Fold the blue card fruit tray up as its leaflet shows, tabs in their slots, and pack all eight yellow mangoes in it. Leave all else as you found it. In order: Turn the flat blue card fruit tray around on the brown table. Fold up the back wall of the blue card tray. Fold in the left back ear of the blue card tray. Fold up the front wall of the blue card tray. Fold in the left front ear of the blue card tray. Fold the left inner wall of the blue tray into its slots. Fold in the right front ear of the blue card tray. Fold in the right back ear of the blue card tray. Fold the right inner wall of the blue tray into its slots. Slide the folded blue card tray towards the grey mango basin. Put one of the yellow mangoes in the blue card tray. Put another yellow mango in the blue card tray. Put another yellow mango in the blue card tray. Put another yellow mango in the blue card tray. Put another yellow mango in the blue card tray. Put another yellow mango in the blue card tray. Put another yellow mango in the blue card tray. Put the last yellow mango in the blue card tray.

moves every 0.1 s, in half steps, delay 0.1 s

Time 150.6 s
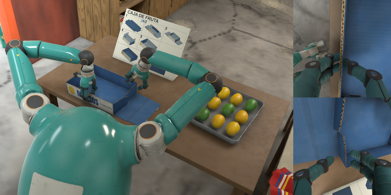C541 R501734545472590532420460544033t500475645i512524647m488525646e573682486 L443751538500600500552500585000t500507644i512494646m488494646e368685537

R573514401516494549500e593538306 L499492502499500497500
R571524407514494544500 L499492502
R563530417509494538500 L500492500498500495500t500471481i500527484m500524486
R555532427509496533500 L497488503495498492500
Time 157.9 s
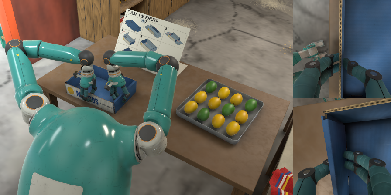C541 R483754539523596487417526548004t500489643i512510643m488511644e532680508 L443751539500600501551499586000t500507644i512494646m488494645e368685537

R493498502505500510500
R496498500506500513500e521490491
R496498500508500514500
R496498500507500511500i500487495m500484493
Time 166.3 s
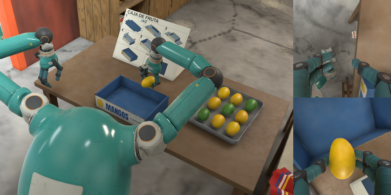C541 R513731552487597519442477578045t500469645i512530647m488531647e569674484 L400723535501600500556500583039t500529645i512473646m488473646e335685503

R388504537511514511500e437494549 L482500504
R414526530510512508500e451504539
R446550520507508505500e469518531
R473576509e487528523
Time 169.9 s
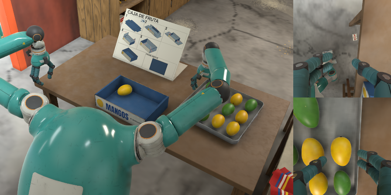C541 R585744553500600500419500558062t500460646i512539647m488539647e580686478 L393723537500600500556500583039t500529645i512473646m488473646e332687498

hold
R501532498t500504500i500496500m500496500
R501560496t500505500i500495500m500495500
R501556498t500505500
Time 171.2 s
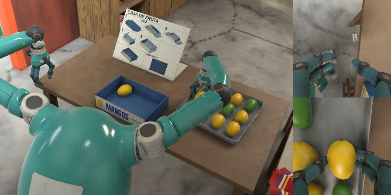C541 R585753552500600500418500557048t500466645i512533647m488530647e582690478 L392723537500600500556500583039t500529645i512473646m488473646e332687498

R488394498t500514497i500488498m500489498
R470408495499496502500i500487498
R433444490502490507500i500488498
R396474487503486510500
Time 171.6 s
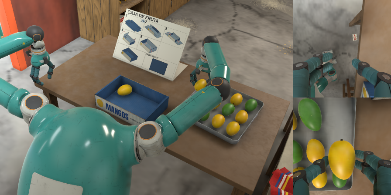C541 R580733552498600501417498556045t500468645i512531647m488528647e579683477 L392723537500600500556500583039t500529645i512473646m488473646e332687498

R378490483503486510500e500484487
R368496483503484510500e496484494
R366500482504482512500e494492504
R366500482504482512500e489492511
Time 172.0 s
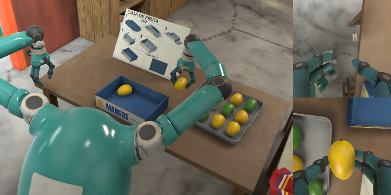C541 R552731548491600503411491545045t500468645i512531647m488528647e579679475 L392723537500600500556500583039t500529645i512473646m488473646e332687498

R367500480504484512500e484492520
R368500483504484512500e480494525
R366502482504482512500e473494533
R368500483504482512500e468492535
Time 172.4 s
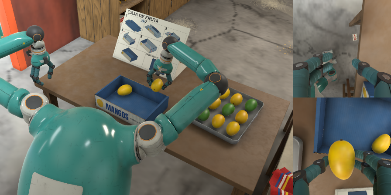C541 R523731544482598505407482533045t500468645i512531647m488528647e576678479 L392723537500600500556500583039t500529645i512473646m488473646e332687498

R368498483503484514500e462492539
R368500483504484512500e456494543
R368500483504482512500e448496547
R371502484504482512500e444498547
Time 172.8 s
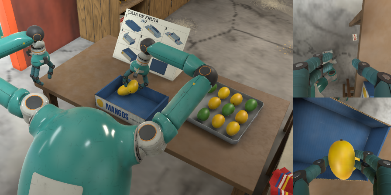C541 R493731541473596505406473520045t500468645i512531647m488528647e567676488 L392723537500600500556500583039t500529645i512473646m488473646e332687498

R390518487503486510500e450506543
R416540490504490508500e461516537
R457572495e484532526
R487594500e499542519
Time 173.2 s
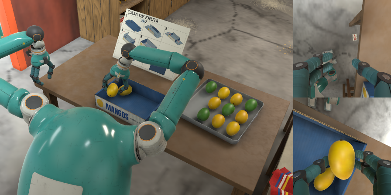C541 R471738538467594504406467510045t500468645i512531647m488528647e556677497 L392723537500600500556500583039t500529645i512473646m488473646e332687498

R500588500499500502500e506540513
R502566501e503530510
R502534501e502518505
R500510500e502504501
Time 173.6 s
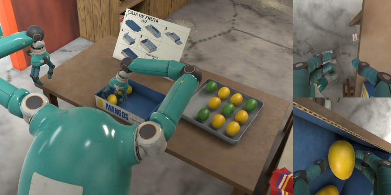C541 R471754538466594504407466510044t500468645i512531647m488528647e555685501 L392723537500600500556500583039t500529645i512473646m488473646e332687498

hold
hold
R503502499t500510498i500492499m500493498
R504498500t500503500i500497500m500498500
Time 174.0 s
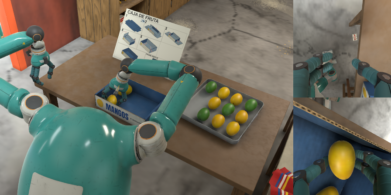C541 R471754538466594504407466510044t500468645i512531647m488528647e555685501 L392723537500600500556500583039t500529645i512473646m488473646e332687498

R504496500t500499500i500501500m500501500
R504486500t500498500i500502500m500502500
R511444498t500497500i500503500m500503500
R524406498t500497500i500504500m500504500e517458472
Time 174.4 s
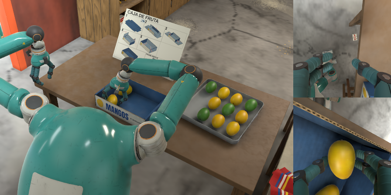C541 R472752537466594503406466510049t500465646i512533647m488530647e556685501 L392723537500600500556500583039t500529645i512473646m488473646e332687498

R548412498499504497500t500494500i500506500m500509500e527458463
R573440499498508495500e539476459
R601470503496512492500e552492453
R620492504495514490500e559498445
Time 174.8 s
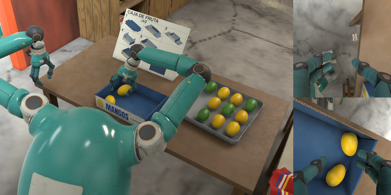C541 R484735538469595505406468515061t500460646i512538647m488538647e562678493 L392723537500600500556500583039t500529645i512473646m488473646e332687498

R631502504495514490500e558504442
R629500503495514490500e553508443
R631500504495516490500e546508445
R629500503495516490500e538506448
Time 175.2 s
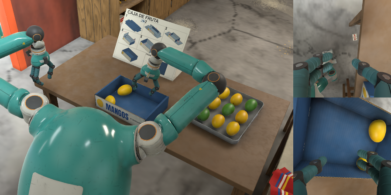C541 R513735539476597504407476526062t500460646i512539647m488539647e575678481 L392723537500600500556500583039t500529645i512473646m488473646e332687498

R629500503495516490500e532508454
R628500505498516489500e525506460
R628500505498514489500e521508465
R630500506495514490500e517508470
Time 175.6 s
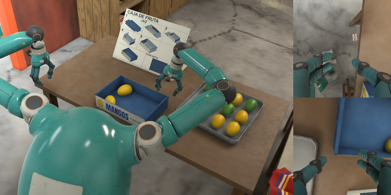C541 R542735540484599504409483538063t500460646i512539647m488539647e582680470 L392723537500600500556500583039t500529645i512473646m488473646e332687498

R628502505495516490500e512506479
R628500505498516489500
R629500503496516488500
R628500505495516490500
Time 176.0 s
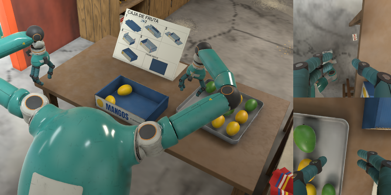C541 R571735540491600503413491549063t500460646i512539647m488539647e586682465 L392723537500600500556500583039t500529645i512473646m488473646e332687498

R628500507497516490500
R618508505497514490500e494504517
R584534504497510490500
R545554504
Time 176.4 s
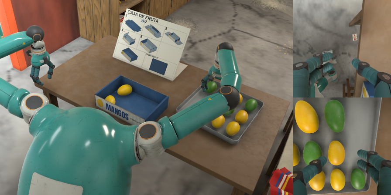C541 R598737541498600500419498558063t500460646i512539647m488539647e586684467 L392723537500600500556500583039t500529645i512473646m488473646e332687498

R518544503
R504514501501502498500
R497500501
hold
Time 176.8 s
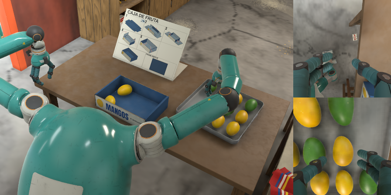C541 R601744541500600500420500560063t500460646i512539647m488539647e586687468 L392723537500600500556500583039t500529645i512473646m488473646e332687498

hold
hold
R499532504t500505500i500495500m500495500
R499560504500502500500
R501556503t500505500i500495500m500495500
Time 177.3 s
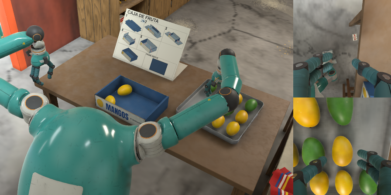C541 R601746542500600500420500560062t500460646i512539647m488539647e586688468 L392723537500600500556500583039t500529645i512473646m488473646e332687498

R502534501t500505500i500495500m500495500
R500516500t500505500i500495500m500495500
R498506499t500500499i500494500m500499500
Rt500501500i500499500m500499500
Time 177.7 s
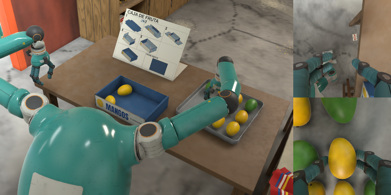C541 R601755542500600500420500560051t500465646i512533647m488534647e587691469 L392723537500600500556500583039t500529645i512473646m488473646e332687498

Rt500507499i500496499m500495499
Rt500513498i500493498m500492498
R500492500t500515497i500490498m500489498
R500454500
R499412502t500514497i500489498m500488498e489466500
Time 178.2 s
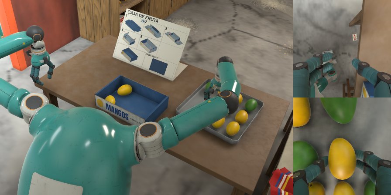C541 R601754542500600500420500560047t500467645i512531647m488533647e587691469 L392723537500600500556500583039t500529645i512473646m488473646e332687498

R490398498501498498500e489460502
R475408497499494497500e487464500
R442442495498484493500e494472493
R403470496496474488500e495476492
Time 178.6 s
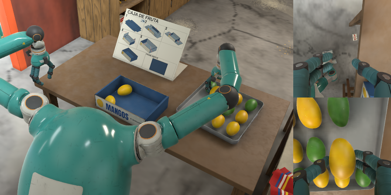C541 R599735542501600500419501559045t500469645i512530647m488531647e585684468 L392723537500600500556500583039t500529645i512473646m488473646e332687498

R381488494495468485500e492478499
R372496493495464485500e488482510
R371500492495464485500e482482521
R371500492496464488500e474484535
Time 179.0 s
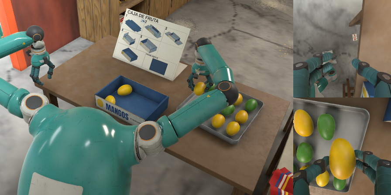C541 R575731540512599499408511538045t500469645i512530647m488531647e583679468 L392723537500600500556500583039t500529645i512473646m488473646e332687498

R371500492496464488500e466478541
R371500492495464485500
R371500492495464485500
R375506492494466487500
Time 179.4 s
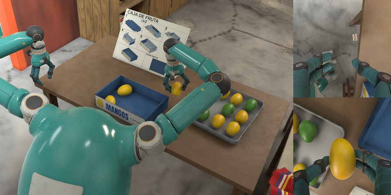C541 R546731539523597501403523511045t500469645i512530647m488531647e575674477 L392723537500600500556500583039t500529645i512473646m488473646e332687498

R398524494495472490500e446490553
R431548496498480493500e459500540
R467574498499490497500
R489590500
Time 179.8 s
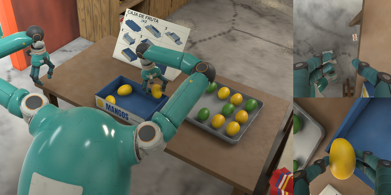C541 R524737537531595504406531490045t500469645i512530647m488531647e564672489 L392723537500600500556500583039t500529645i512473646m488473646e332687498

R500582500
R500560500
R500532500
hold
